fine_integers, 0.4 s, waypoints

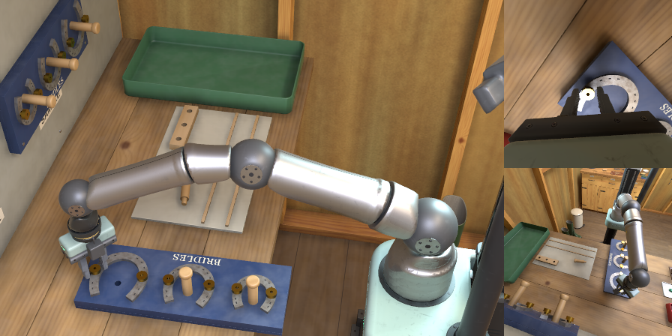R 743 94 55, 0 0 -100, -68 -74 0, 33. Base. Camera 197 1073 1373, 14 -71 -69, -98 -19 0
74336,9390,5481,-29277,11380,59,3331,0,0,0

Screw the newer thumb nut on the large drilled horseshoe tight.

74340,9299,5468,-30514,7414,75,3331,0,-21,0
